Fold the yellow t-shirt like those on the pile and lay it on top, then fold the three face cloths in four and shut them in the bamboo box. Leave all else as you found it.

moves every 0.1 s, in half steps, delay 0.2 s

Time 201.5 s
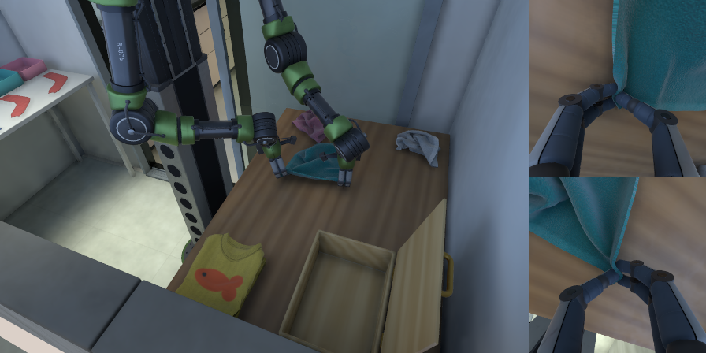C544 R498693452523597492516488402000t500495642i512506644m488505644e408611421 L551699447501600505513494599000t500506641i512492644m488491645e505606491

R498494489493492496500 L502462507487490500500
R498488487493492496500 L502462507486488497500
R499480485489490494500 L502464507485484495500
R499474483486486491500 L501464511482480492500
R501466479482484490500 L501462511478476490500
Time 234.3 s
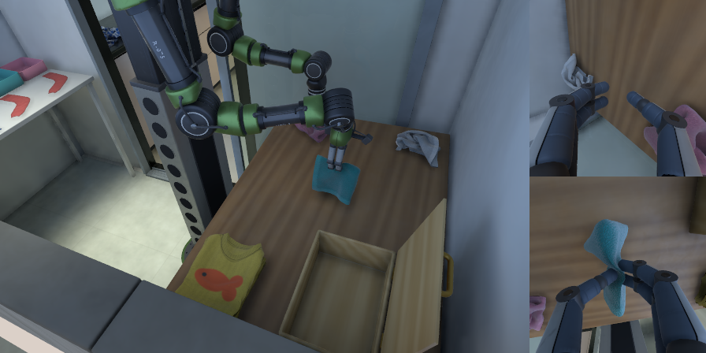C544 R541666431497600492456491411000t500492642i512509644m488509644e449612425 L553675492561577480427564524025t500522645i512480647m488480646e456609537

R499470491491498503500
R499470489491498503500t500517492
R499472489491498501500m500485493
R500480494t500517491
R499488496496500501500t500517491i500485493
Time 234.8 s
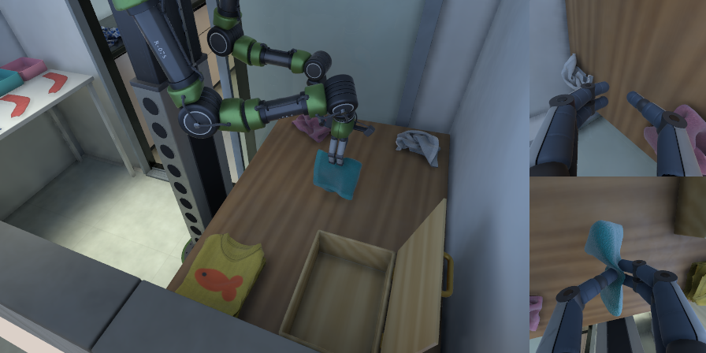C544 R541660429495599486457485411000t500492642i512509645m488509645e451612426 L553675492561577480427564524025t500522645i512480647m488480646e456609537

Rm500484493
hold
hold
hold
R497502501
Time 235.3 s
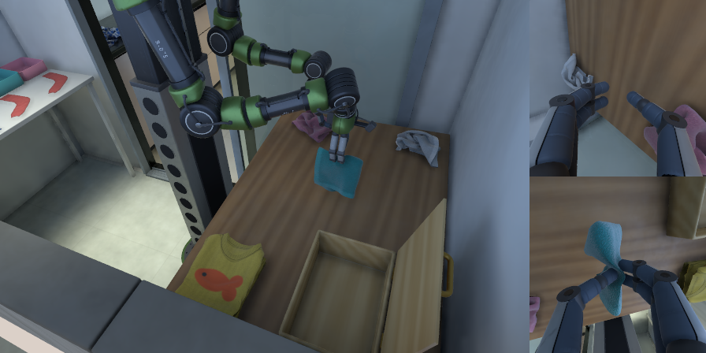C544 R541658429495598484457483411000t500492642i512509645m488509645e451612426 L553675492561577480427564524025t500522645i512480647m488480646e456609537

hold
hold
hold
hold
hold
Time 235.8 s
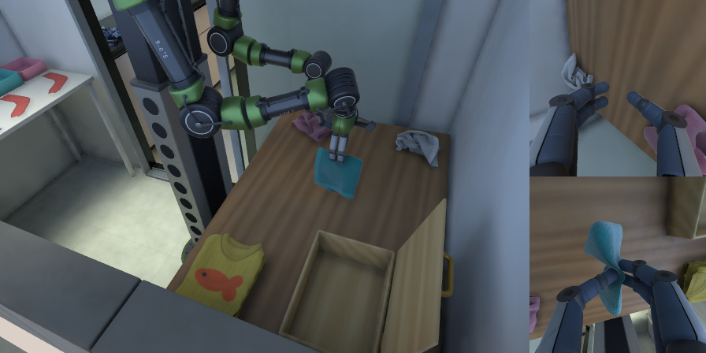C544 R541658429494598484457483411000t500492642i512509645m488509645e451612426 L553675492561577480427564524025t500522645i512480647m488480646e456609537

hold
hold
hold
hold
hold
